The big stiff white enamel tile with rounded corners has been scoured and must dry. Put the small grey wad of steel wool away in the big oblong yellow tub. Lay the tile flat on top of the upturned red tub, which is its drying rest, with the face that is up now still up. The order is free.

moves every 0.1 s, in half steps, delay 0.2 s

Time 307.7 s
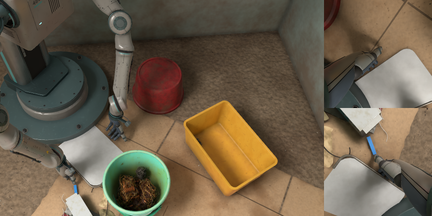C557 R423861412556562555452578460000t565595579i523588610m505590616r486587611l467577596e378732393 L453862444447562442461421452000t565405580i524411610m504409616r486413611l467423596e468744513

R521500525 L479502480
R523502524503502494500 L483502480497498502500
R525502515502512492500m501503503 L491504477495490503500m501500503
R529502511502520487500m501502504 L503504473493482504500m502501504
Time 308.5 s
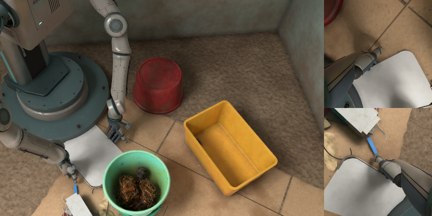C557 R427860411565564542447577464000t565595579i523588610m503597614r486587611l467577596e373734393 L457862439456564437467424445000t565405580i524411610m504404614r486413611l467423596e465745510

R536500509500516472500m503495506 L495500475486486504500m501505505
R531498514498506473500m503494505 L484498481484494500500m500506504
R531496517498502476500m502494505 L479496487479498496500m499507503
R529492518498500476500m501492504 L476492491474498492500m499509503
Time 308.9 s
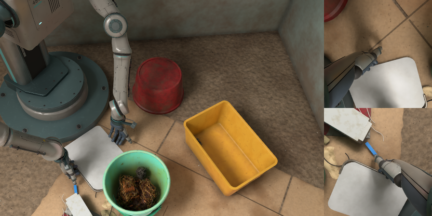C557 R428859408575559528449580468000t565595579i523588610m506598616r486587611l467577596e361738397 L462861437465563431473422443000t565405580i524411610m507403616r486413611l467423596e466744510

R526488517498500476500m500491503 L474490495473500493500m498511502e515496517
R524486514499500478500m499487502 L470488497474502495500m498513502e514508531
R522482515499500482500m497486502 L470484497474502495500m497516501e512518544
R520478514500498484500m496484502 L475476494476500495500m496518500e510520550
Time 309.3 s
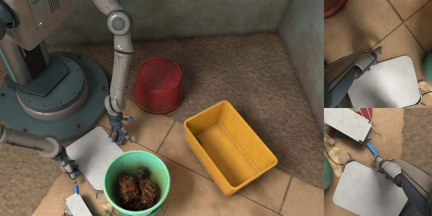C557 R429857409580554525456582463000t565595579i523588610m509603618r486587611l467577596e354741400 L461859437471557423465419453000t565405580i524411610m509398618r486413611l467423596e471742513

R522470517m496481502 L484468496483500498500m495522500
R526462524m496477501 L490462499m495524499
R534450531504498491500m497474500 L498452508491500505500m495526498
R542442540504496491500m497472500 L503444517492498507500m495526498
